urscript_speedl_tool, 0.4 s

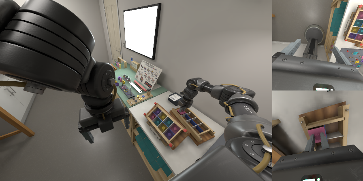R 409 632 540, -1 100 0, 95 1 32, 20. L -90 302 164, 0 100 0, 91 0 40, 110. Base. Camera 1586, 0 60 80, 100 0 0

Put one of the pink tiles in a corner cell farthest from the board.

speedl(in_tool([0.000, -0.001, 0.023, 0.00, 0.00, 0.00]), a=5) # right
rq_move(255) # right
speedl(in_tool([0.000, 0.000, 0.000, 0.00, 0.00, 0.00]), a=5) # left
rq_move(0) # left
set_base([0.000, 0.000, 0.000])
